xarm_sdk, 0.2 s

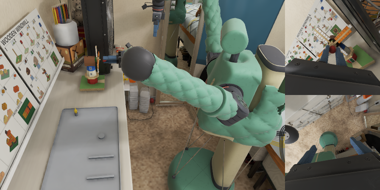R 493 -228 1238, 0 0 -100, 0 -100 0, 110. L 744 34 1144, 96 27 0, 14 -48 -87, 21. Base. Camera 404 1045 1714, 9 -79 -61, -99 -15 5
right.set_servo_cartesian([493.1, -228.3, 1238.0, -180.0, 0.1, 0.0])
right.set_gripper_position(850)
left.set_servo_cartesian([743.8, 34.3, 1144.1, -89.9, -29.7, -74.1])
left.set_gripper_position(163)
base.move(0.0, 0.0, 0.0)

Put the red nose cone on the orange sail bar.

right.set_servo_cartesian([493.0, -228.3, 1238.0, -180.0, 0.1, 0.0])
left.set_servo_cartesian([752.4, 36.0, 1145.7, -90.0, -29.7, -73.7])
left.set_gripper_position(96)
